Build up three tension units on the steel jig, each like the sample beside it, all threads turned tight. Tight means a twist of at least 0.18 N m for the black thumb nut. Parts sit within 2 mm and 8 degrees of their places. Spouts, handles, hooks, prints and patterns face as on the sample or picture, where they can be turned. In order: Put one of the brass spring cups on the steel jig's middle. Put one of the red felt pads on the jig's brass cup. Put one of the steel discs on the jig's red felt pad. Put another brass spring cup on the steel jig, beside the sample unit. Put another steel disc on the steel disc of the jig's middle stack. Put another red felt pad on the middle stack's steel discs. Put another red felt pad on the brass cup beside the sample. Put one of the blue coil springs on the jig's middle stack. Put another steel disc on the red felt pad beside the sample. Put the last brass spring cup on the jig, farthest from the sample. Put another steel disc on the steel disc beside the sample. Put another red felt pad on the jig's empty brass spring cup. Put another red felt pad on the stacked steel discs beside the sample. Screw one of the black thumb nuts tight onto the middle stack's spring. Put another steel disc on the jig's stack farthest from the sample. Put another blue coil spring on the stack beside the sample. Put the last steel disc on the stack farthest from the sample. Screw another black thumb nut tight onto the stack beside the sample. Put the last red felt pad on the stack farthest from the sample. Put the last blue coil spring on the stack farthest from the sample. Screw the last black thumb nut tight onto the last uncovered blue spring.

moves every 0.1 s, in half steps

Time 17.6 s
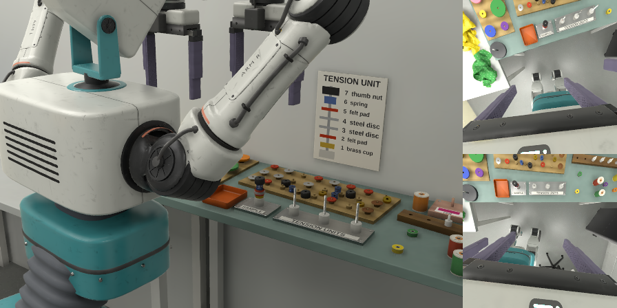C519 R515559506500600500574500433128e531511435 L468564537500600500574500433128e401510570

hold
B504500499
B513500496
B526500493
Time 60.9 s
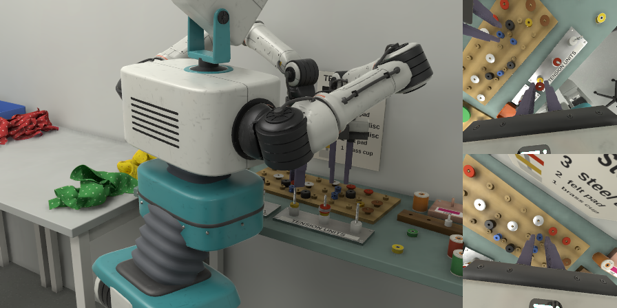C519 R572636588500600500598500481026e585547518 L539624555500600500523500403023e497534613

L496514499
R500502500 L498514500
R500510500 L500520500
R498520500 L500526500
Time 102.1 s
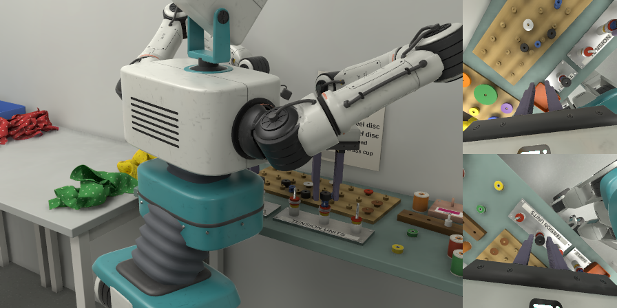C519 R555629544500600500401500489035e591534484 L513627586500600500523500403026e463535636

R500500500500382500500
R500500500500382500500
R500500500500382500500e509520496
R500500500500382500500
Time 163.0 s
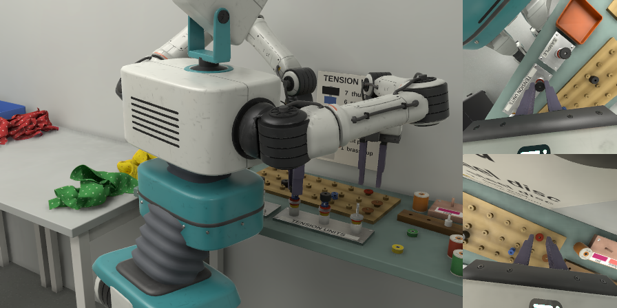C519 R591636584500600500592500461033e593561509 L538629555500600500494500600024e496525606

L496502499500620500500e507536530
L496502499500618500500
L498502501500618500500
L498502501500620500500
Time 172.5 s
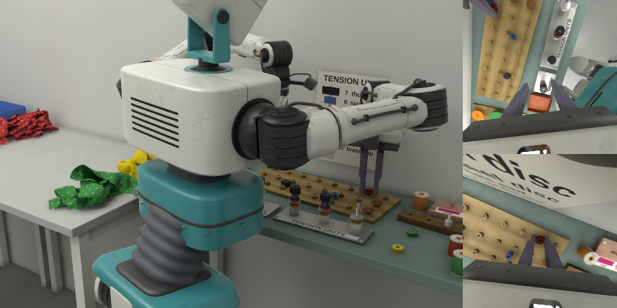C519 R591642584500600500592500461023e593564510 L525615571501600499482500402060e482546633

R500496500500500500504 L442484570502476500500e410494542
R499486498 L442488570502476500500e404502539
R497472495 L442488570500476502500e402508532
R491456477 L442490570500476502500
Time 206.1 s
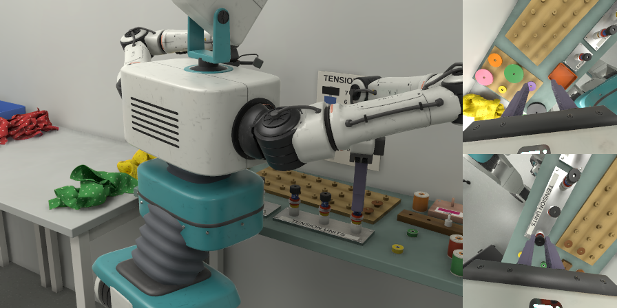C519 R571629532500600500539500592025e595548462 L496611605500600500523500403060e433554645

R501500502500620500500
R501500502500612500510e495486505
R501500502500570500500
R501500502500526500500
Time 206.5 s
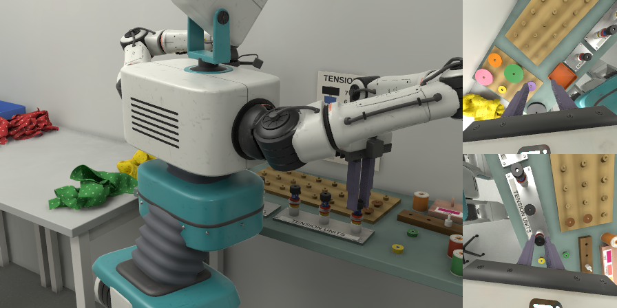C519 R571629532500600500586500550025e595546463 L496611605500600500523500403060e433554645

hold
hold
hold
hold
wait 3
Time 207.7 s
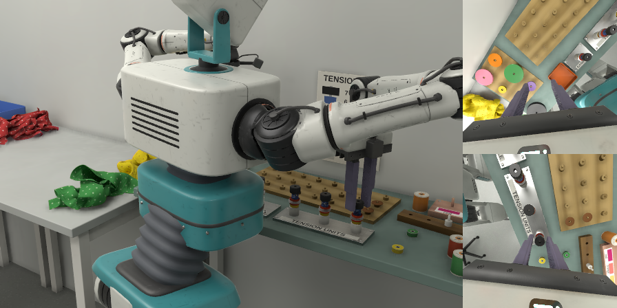C519 R571629532500600500587500550035e594546462 L496611605500600500523500403060e433554645

R500500500500400500500e502506500
R502500500500384500500
R500500500500384498500
R500502500500382498500e502506500
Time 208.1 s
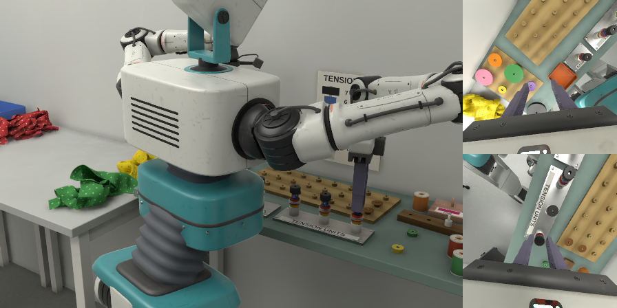C519 R571629532500600500524500597035e595548462 L496611605500600500523500403060e433554645

R500500500500382500500
R500500500500382500500
R500500500500382500500
R500500500500382500500e502508500
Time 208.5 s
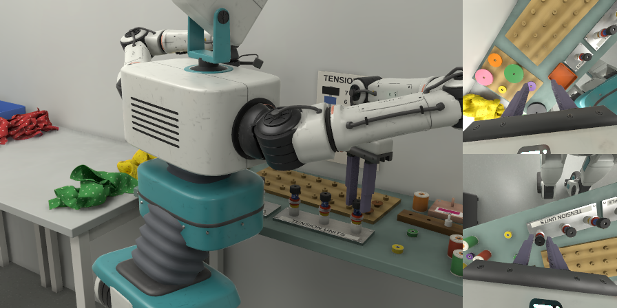C519 R571629532500600500439500579035e596550462 L496611605500600500523500403060e433554645

R500500500500382500500
R500500500500382500500
R500500500500382500500e502506500
R500500500500382500500
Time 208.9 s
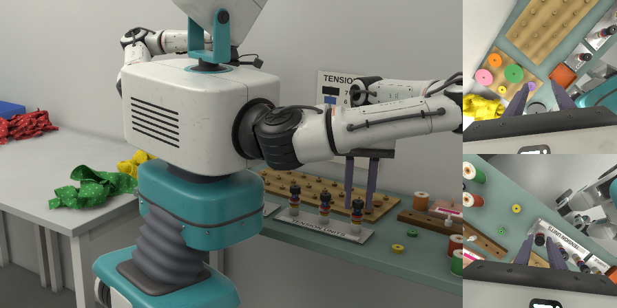C519 R571629532500600500400500502035e596552462 L496611605500600500523500403060e433554645

R500500500500382498500
R500500500500382500500e502508499
R500500500500382500500
R500500500500384500500
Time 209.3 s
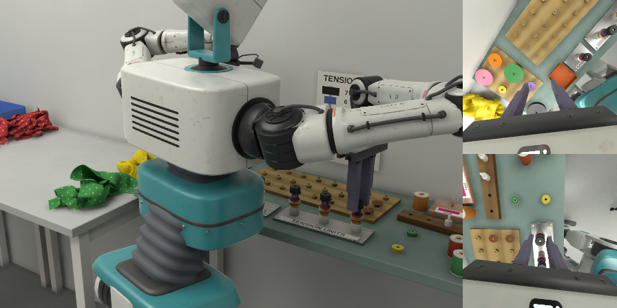C519 R571629532500600500436500423035e597554462 L496611605500600500523500403060e433554645

R500500500500384500500e500504500
R502500500500382500500
R500500500500382500500
R500500500500382500500e500502502
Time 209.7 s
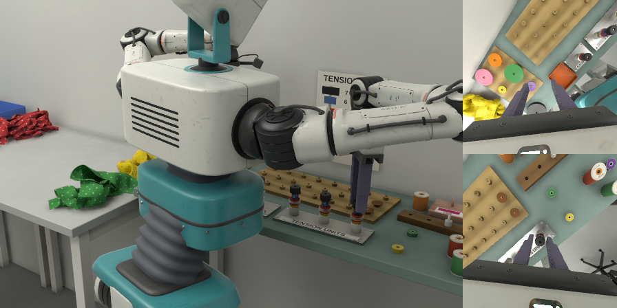C519 R571629532500600500519500402035e597556462 L496611605500600500523500403060e432554645

R500500500500390500480
R500500500500432500500
R500500500500476500500
R500500500
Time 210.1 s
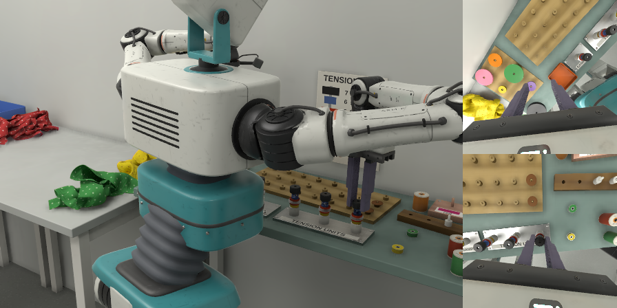C519 R571629532500600500566501425025e597556462 L496611605500600500523500403060e433554645

hold
hold
R500500500500550500500
R500500500500600500500
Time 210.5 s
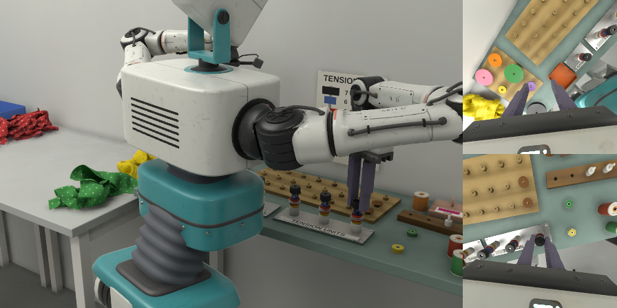C519 R571629532500600500545500411025e597556462 L496611605500600500523500403060e433554645

R500500500500616500500e498488501
R500500500500618500500
R500500500500618500500
R500500502500618500500
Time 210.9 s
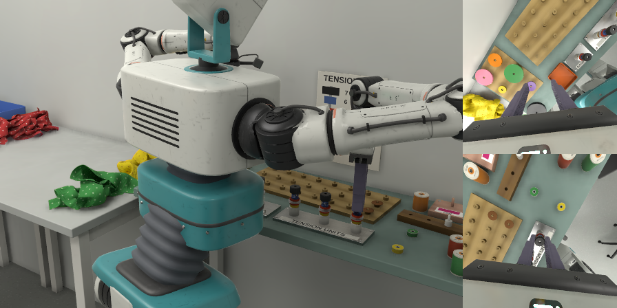C519 R571629532500600500459500409025e597554462 L496611605500600500523500403060e433554645

R500500502500618500500e499490504
R500500502500618500500
R500500502500618500500e498488501
R500500502500618500500
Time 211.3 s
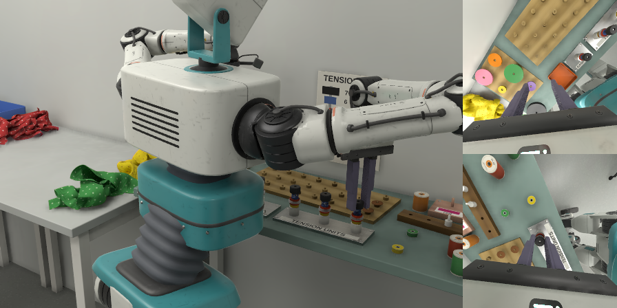C519 R571629532500600500403500475025e597552462 L496611605500600500523500403060e433554645

R500500502500618500500
R500500502502618500500e498492500
R500500502502618500500
R500500502502618500500e496488499
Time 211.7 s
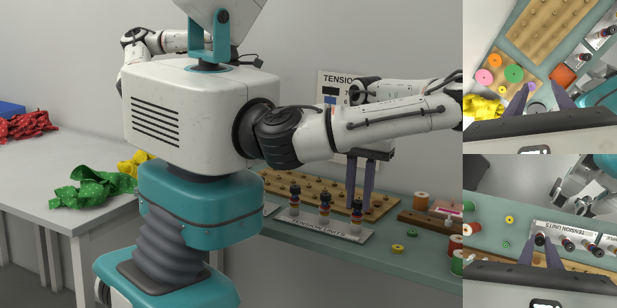C519 R571629532500600500420500560025e596551462 L496611605500600500523500403060e433554645

R501500502502618500500
R501500502502618500500
R501500502502618500500e496488499
R501500502502618500500
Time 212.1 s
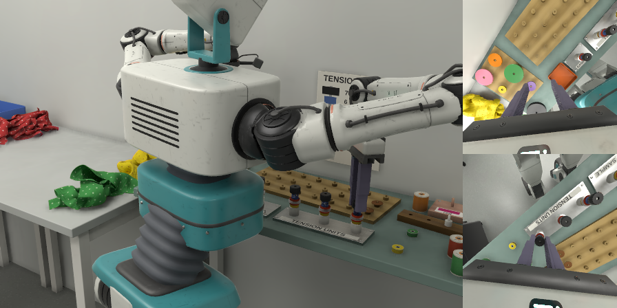C519 R571629532500600500496500600025e595548463 L496611605500600500523500403060e433554645

R502500500500618500500
R502500500500618500500
R502500500502618500500e494486499
R502500500502610500510
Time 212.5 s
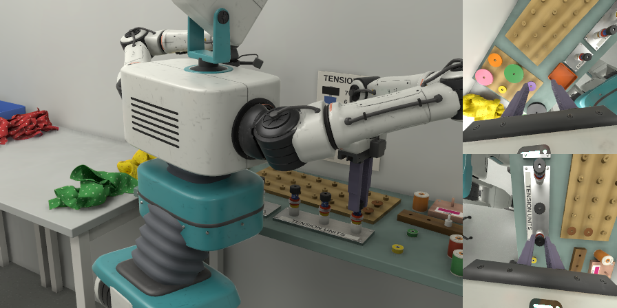C519 R571629532500600500575500566025e595546463 L496611605500600500523500403060e433554645

R502500500500568500500
R500500500500524500500
hold
hold
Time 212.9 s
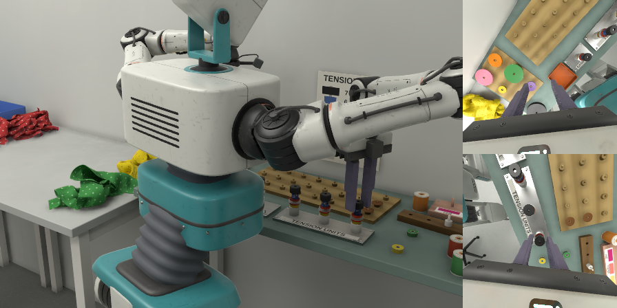C519 R571629532500600500587500550035e595545463 L496611605500600500523500403060e433554645

R500500500
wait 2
R500500500500450500500
R500500500500402500500e502506500
R500500500500384500500
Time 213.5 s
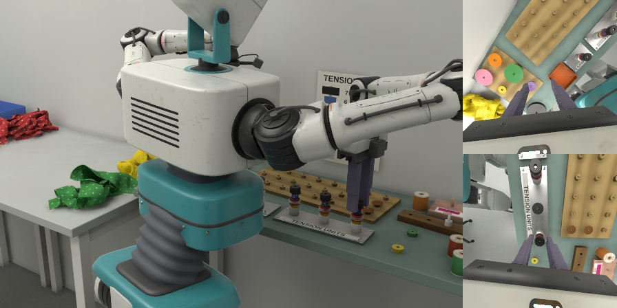C519 R571629532500600500563500577035e595546463 L496611605500600500523500403060e433554645

R500500500500382498500
R500500500500382498500e502508499
R500500500500382500500
R500500500500382500500
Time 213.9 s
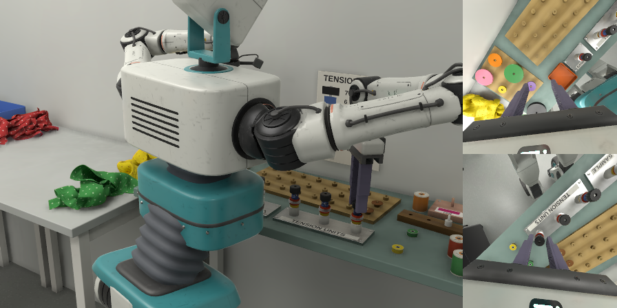C519 R571629532500600500479500598035e596548462 L496611605500600500523500403060e433554645

R500500498500382500500e500506498
R500500500500382500500
R500500502500382500500
R500500500500382500500
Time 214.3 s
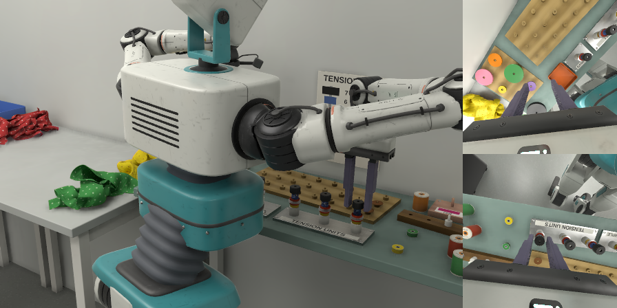C519 R571629532500600500411500545035e596551462 L496611605500600500523500403060e433554645

R500500498500382498500e500504498
R500500500500382500500
R500500502500382500500
R500502500500382500500
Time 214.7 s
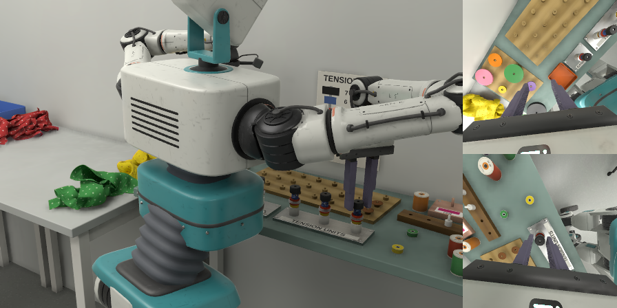C519 R571629533500600500409500459035e597553462 L496611605500600500523500403060e433554645

R500500498500382500500e500502500
R500500500500382500500
R500500500500382500500
R500500500500384500500
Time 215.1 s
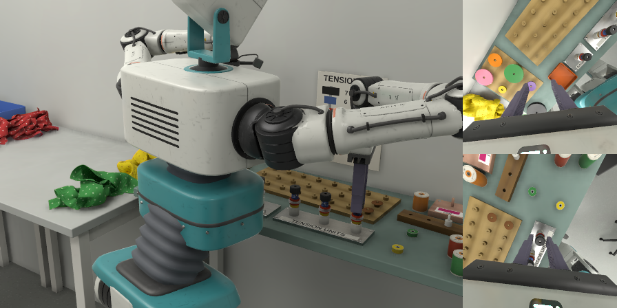C519 R571629532500600500476500403035e597554462 L496611605500600500523500403060e433554645

R500500500500384500500e501506502
R500500500500382498500
R500500500500382498500
R500500500500382500500e500504502
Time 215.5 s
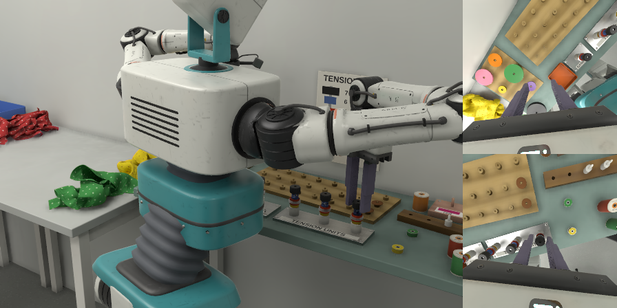C519 R571629532500600501560500420035e597556462 L496611605500600500523500403060e433554645

R500500500498390500479
R500500500500432500500
R500500500500476500500
hold
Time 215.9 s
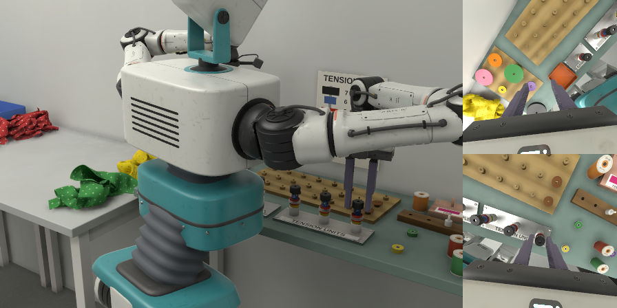C519 R571629532500600500592500461025e597557462 L496611605500600500523500403060e433554645

hold
hold
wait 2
R500500500500546500500
R500500500500590500500e498488501
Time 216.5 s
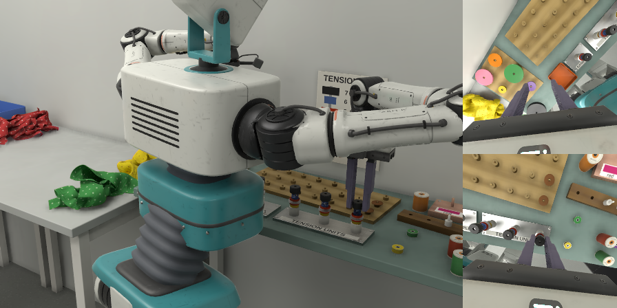C519 R571629532500600500580500441025e597557462 L496611605500600500523500403060e433554645

R500500500500606500500
R500500502500608500500
R500500500500608500500
R500500500500608500500e498490501
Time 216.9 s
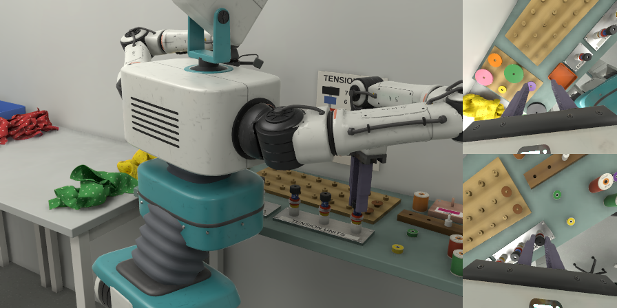C519 R571629532500600500512500401025e597555462 L496611605500600500523500403060e433554645

R500500500500608500500
R500500500500608500500
R500500502500608500500
R500500502500608500500e500492500
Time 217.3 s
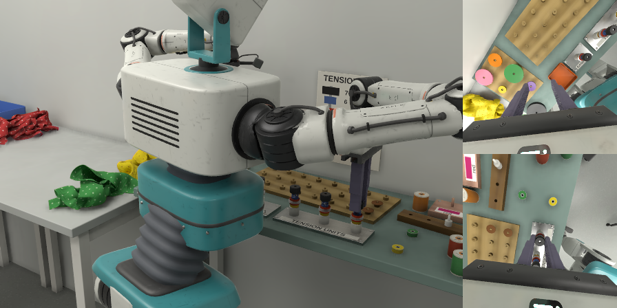C519 R571629532500600500436500423025e597554462 L496611605500600500523500403060e433554645

R500500500500608500500
R500500500502608500500e496490499
R500500500502608500500
R500500500500608500500
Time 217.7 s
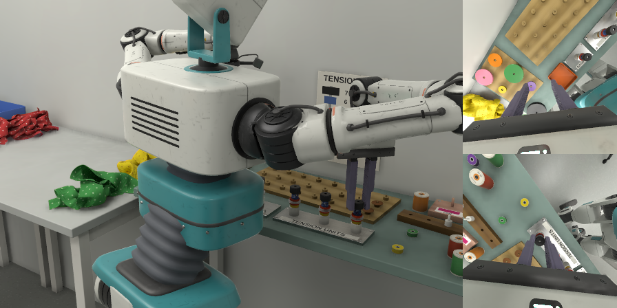C519 R571629532500600500400500494025e596552462 L496611605500600500523500403060e433554645

R500500502500608500500e498488501
R500500502500608500500
R500500500500608500500
R500500500502608500500
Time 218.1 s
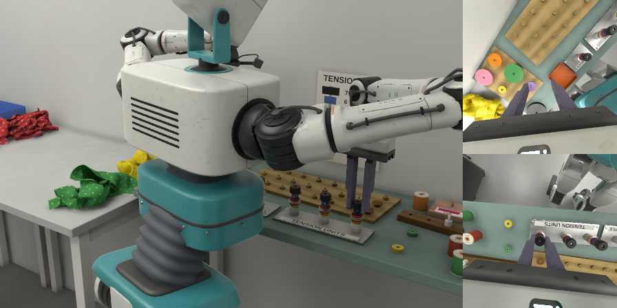C519 R571629532500600500428500569025e596550463 L496611605500600500523500403060e433554645

R500500500502606500500e496490499
R500500500500606500500
R500500502500608500500
R500500500500606500500e498492500
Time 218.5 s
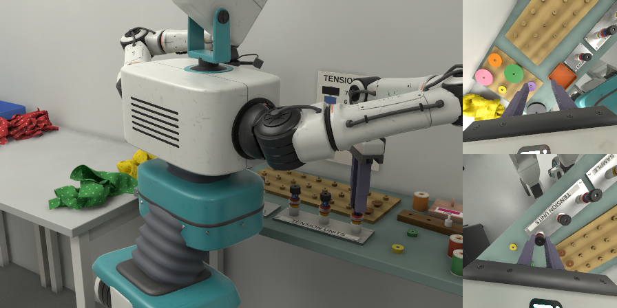C519 R571629532500600500500500600025e596549463 L496611605500600500523500403060e433554645

R500500500502592500500
R500500500500576500500
R500500500500566500500e497490503
R500500500500564500500
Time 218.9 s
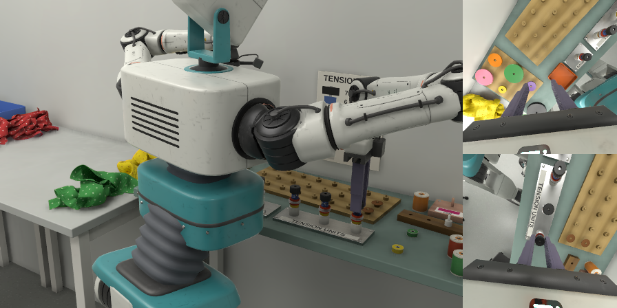C519 R571629532500600500552500585025e595547463 L496611605500600500523500403060e433554645

R500500500500560500500
R502500500500550500500
R500500500500528500500
R500500500500510500500
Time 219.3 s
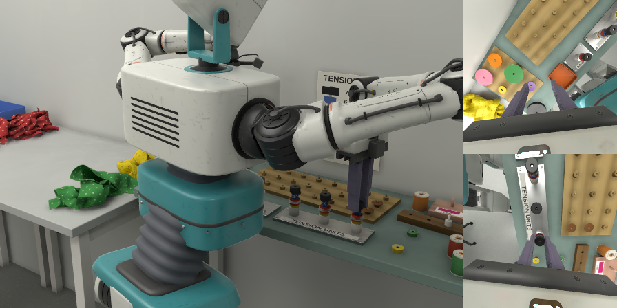C519 R571629532500600500575500567025e595546463 L496611605500600500523500403060e433554645

hold
hold
R500500500500500500535
hold
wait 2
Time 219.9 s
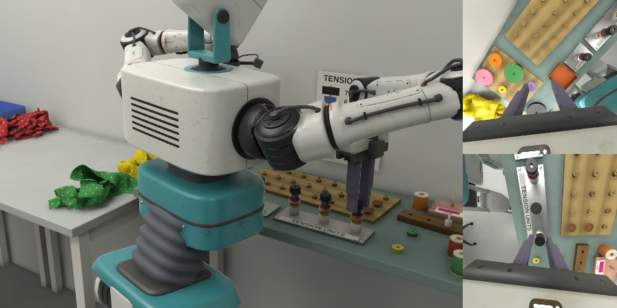C519 R571629532500600500575500566046e595546463 L496611605500600500523500403060e433554645

hold
hold
hold
R500498500
R500492500
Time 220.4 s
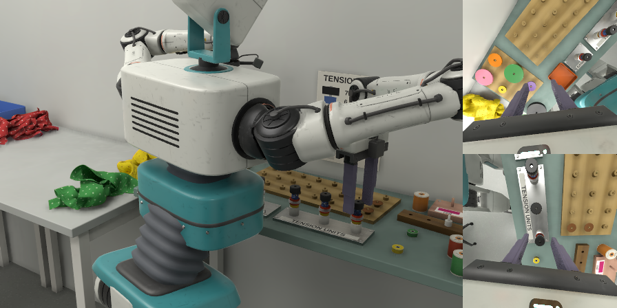C519 R571629532500600500575500566060e595546463 L496611605500600500523500403060e433554645

R500480500
R502460500
R507436498
R516424492e485478476
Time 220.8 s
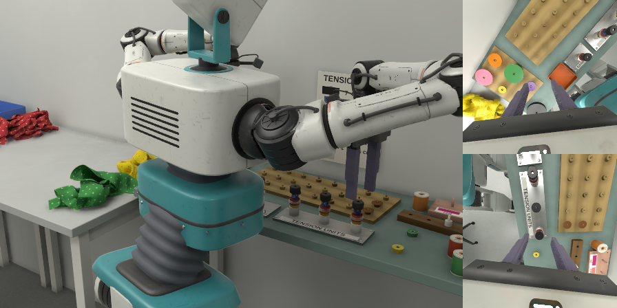C519 R572618532500600500575500567060e593544461 L496611605500600500523500403060e433554645

R529424489e485480470
R536438486e488490472
R534460486e493498478
R528480488
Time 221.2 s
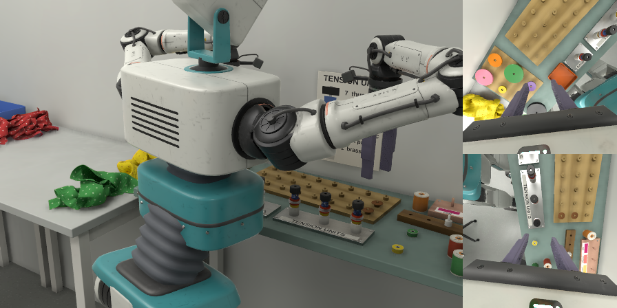C519 R580607529500600500575500567060e591541455 L496611605500600500523500403060e433554645

R518492492
R510498494
hold
hold
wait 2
